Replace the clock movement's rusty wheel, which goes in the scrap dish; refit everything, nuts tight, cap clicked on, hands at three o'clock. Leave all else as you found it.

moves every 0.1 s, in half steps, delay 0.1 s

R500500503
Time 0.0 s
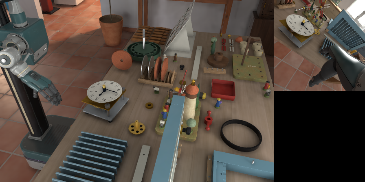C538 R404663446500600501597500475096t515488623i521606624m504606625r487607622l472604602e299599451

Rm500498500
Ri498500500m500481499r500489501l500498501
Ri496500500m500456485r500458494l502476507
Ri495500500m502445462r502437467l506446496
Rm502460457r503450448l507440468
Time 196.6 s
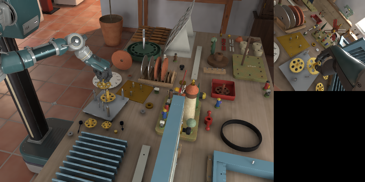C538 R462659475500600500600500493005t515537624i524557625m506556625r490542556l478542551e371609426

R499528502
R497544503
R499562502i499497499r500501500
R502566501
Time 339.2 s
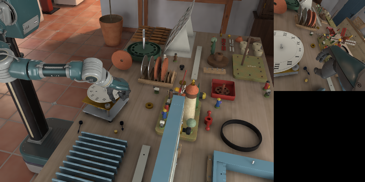C538 R482663445499600501582500557025t515527625i524567626m507567626r490540566l478539559e382611431

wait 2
R499498502
hold
R499502504
R497518503
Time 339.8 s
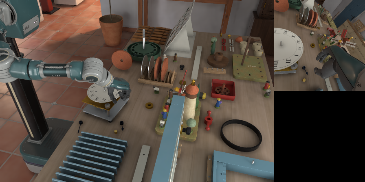C538 R482663444500600500581500558025t515527625i524567626m507567626r490540566l478539559e382611431

R497538503
R497564503e505522509
R497584503
R496594502
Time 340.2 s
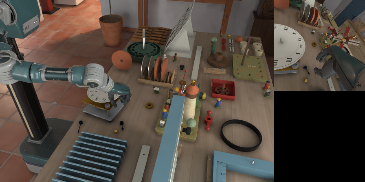C538 R482676444500600500581500558025t515527625i524567626m507567626r490540566l478539559e383616433

R497590503
R499570502498502499500
R497546503
R497522503
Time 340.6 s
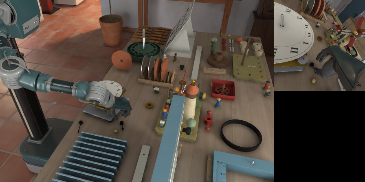C538 R482692444500600500582500558025t515527625i524567626m507567626r490540566l478539559e385623437

hold
hold
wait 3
R496496502
hold
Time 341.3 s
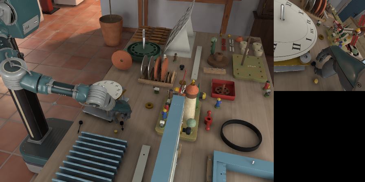C538 R482693445500600500582500558025t515527625i524567626m507567626r490540566l478539559e385624437

hold
hold
R501512508
R503526515500498500500t500504500i500496500m500496500
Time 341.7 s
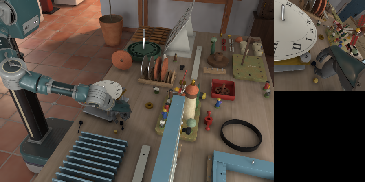C538 R482694445500600500582500558025t515527625i524567626m507567626r490540566l478539559e385624437

R503532513t500507500i500494500m500494500
R501528508i500494500m500494500
R497516503t500505500i500493500m500494500
Rt500505500i500493500m500494500
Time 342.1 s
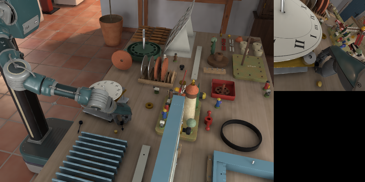C538 R483700446500600500581500558013t515533625i524561626m507561626r490540566l478539559e387628440

Rt500500499m500494500
Rt501505498i499497498m500498498
Rt501511497i499497498m499498498r500500498l501500498
Rt502515496i499496498m499497498r500500497
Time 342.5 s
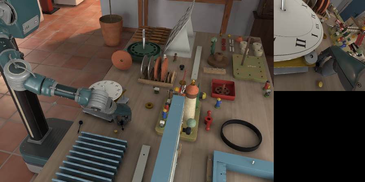C538 R483700446500600500581500558011t515532624i524557626m507558626r490540566l478539559e387628440

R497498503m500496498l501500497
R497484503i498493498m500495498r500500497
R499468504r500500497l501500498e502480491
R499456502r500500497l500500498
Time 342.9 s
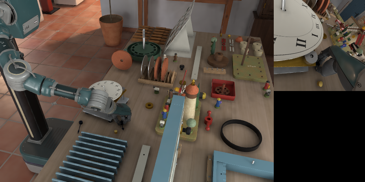C538 R483698446500600500581500558009t515535624i524559626m506558625r490540562l479539556e386626439

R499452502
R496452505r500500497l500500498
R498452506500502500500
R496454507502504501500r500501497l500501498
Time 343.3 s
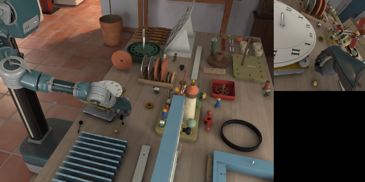C538 R483687447500600500582500558000t516542622i523554625m506555624r491540559l479540553e384621435

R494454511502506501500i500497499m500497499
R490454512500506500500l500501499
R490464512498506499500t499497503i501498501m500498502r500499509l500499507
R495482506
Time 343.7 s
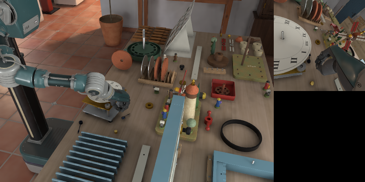C538 R481679448500600500584500555000t516543622i523553624m506553624r491541557l478541552e381617432

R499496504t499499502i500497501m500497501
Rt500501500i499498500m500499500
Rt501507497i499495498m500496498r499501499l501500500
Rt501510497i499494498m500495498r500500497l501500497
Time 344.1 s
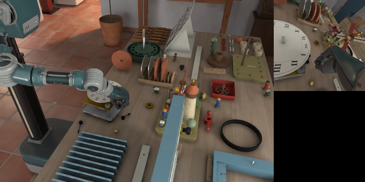C538 R481678449500600500584500554000t515541624i523549625m506551625r490540566l479539559e381616432

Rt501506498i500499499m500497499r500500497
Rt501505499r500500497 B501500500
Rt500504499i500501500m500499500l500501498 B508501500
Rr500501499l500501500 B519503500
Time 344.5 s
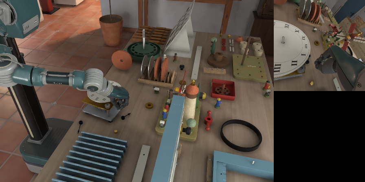C538 R481678449500600500584500554000t515541625i523548625m506550625r490540562l479539556e382616432

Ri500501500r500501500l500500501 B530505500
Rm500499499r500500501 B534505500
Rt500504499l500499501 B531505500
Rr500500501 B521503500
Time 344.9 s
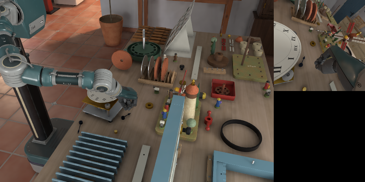C538 R497679447500600500584500554000t514540625i523548625m506550625r490540563l479540557e396617431

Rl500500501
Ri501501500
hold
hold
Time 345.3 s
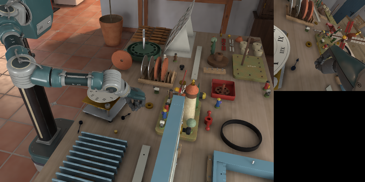C538 R497677447500600500584500554000t514540625i523548625m506550625r490541563l478540558e396616430

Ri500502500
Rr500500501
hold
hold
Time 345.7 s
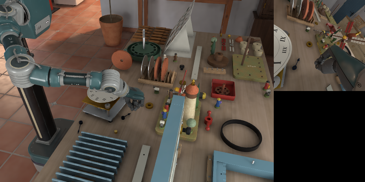C538 R498678447500600500584500554000t514540625i523548625m506550625r490540564l478540558e397616430

hold
Ri501504501
Rt500498500i502511503m500498499
Rt500481503i502527505m498489484
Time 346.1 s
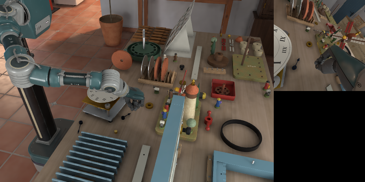C538 R497678447500600500584500554000t514540625i523549625m506550625r490540564l478540558e397616430

Rt498462502i497541502m499487466r500500501
Rt501460500i494540498m499495457l500500501
Rt502468496i491531494m501504468r500500502
Rt501480496m501505486l500500501
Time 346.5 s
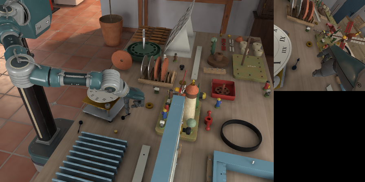C538 R497678447500600500584500554049t514502627i520594627m505539584r490540565l478540558e397616430

hold
Rm501501498
Rl501499501
hold
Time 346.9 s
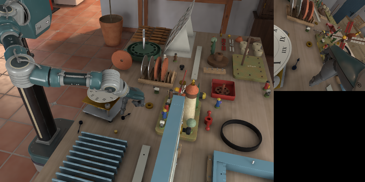C538 R497678447500600500584500554070t515488623i516601625m506543574r490540566l479539560e397616430

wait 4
R499496504t500503501i499500500
R499482504500504500500t500511501i499495500
R496468505497510500500t501516501i500489500
R491470508492528504500t500514501i500489500
